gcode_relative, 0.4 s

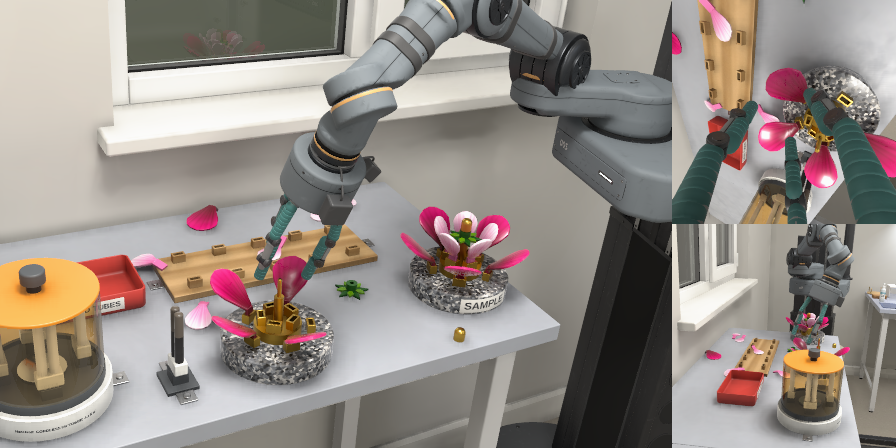R 681 129 117, 22 -30 -93, -88 35 -32, 68. Base. Camera 950 1155 746, -28 -84 -47, -96 28 7

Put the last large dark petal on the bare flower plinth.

G91 G1 X9.1 Y-61.3 Z30.9 A2.0 B-9.1 C-12.2 S24.5
